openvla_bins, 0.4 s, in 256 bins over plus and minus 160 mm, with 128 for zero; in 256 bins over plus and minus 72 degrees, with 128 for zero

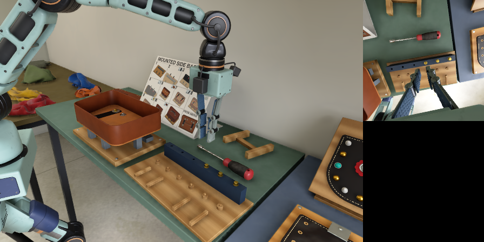R 70 33 682, -2 91 42, 73 30 -61, 20. Base. Camera 477, 2 -91 -41

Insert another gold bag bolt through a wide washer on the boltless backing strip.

132 173 143 128 135 130 37 128 128 128
